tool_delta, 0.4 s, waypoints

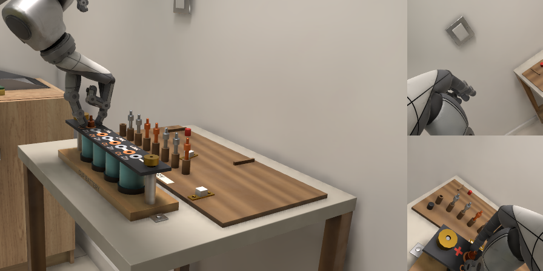R -212 247 904, 2 100 1, 82 -2 58, 6, tips 16 36 133, 17 68 135, 7 49 68, -11 47 60. L -365 38 1231, 0 100 0, -81 0 -59, 104, tips 9 10 133, 25 -112 135, 6 -113 135, -11 -113 131. Base. Camera 343, 2 28 96, 100 -7 0

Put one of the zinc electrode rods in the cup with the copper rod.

R501501484500500500503t499497500i500499500m500499505r500498504 L500500500 B500500500
